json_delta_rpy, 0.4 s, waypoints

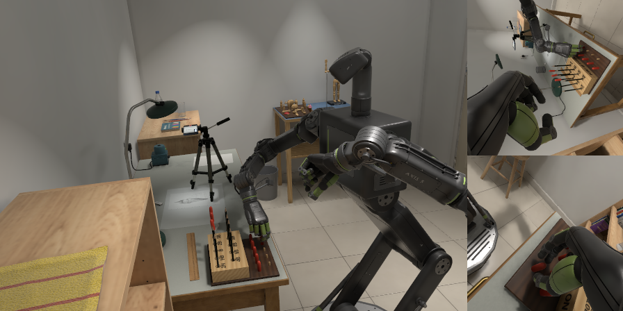R 354 -131 48, 0 -2 -100, -4 100 -2, 24, tips 15 28 124, 24 67 125, 6 66 125, -10 40 66, -21 39 59. L 373 262 401, 65 -18 -74, 28 96 2, 10, tips 18 -29 106, 18 -64 108, 7 -44 74, -10 -40 66, -21 -39 60. Base. Camera 788 1033 837, -27 -90 -34, -94 32 -8

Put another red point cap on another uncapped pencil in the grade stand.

{"right": {"position": {"x": -0.3, "y": 0.1, "z": -1.5}, "rotation": {"roll": 0.0, "pitch": -0.1, "yaw": 0.0}, "grip": 0.16, "thumb": {"thumb_x": 0.0, "thumb_y": 5.0, "thumb_z": 0.0}, "index": {"index_x": 0.0, "index_y": -4.0, "index_z": 0.0}, "middle": {"middle_x": 0.0, "middle_y": -5.0, "middle_z": 0.0}, "ring": {"ring_x": -0.1, "ring_y": 0.3, "ring_z": -0.8}, "little": {"little_x": 0.1, "little_y": 0.7, "little_z": -0.7}}, "left": {"position": {"x": 0.4, "y": -0.5, "z": 0.3}, "rotation": {"roll": 0.2, "pitch": -0.5, "yaw": -0.5}, "grip": 0.11, "thumb": {"thumb_x": 0.0, "thumb_y": 0.2, "thumb_z": 0.0}, "index": {"index_x": 0.0, "index_y": 0.1, "index_z": -0.1}, "middle": {"middle_x": 0.0, "middle_y": 0.5, "middle_z": -0.4}, "ring": {"ring_x": -0.1, "ring_y": 0.0, "ring_z": 0.1}, "little": {"little_x": 0.3, "little_y": 0.0, "little_z": 0.0}}, "base": {"forward": 0.1, "left": -0.3, "turn_left": 0.0}}
